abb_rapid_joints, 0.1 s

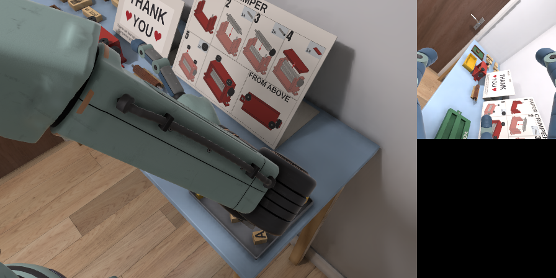R joints 35 12 116 62 113 -72, 323 15 335, -2 99 -10, 96 4 29, 133, tips 0 -75 147, 65 37 147, -65 37 147. Torso joints 250. Base. Camera 158 -330 687, 40 47 -79, 74 -67 -3
MoveAbsJ [35.0,12.2,116.5,62.0,112.5,-72.1], vmax, fine, tool0;
g_MoveTo 133.5;
Set_thumb [0.0,-74.8,147.0];
Set_index [64.7,37.4,147.2];
Set_middle [-64.7,37.4,147.2];
Set_torso [249.7];
Set_base [0.0,0.0,0.0];

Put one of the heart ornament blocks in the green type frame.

MoveAbsJ [33.7,10.9,117.5,61.6,105.9,-63.3], vmax, fine, tool0;
g_MoveTo 125.7;
Set_thumb [0.0,-70.8,148.0];
Set_index [62.7,36.4,148.2];
Set_middle [-62.7,36.4,148.2];
Set_base [-0.1,0.1,0.0];
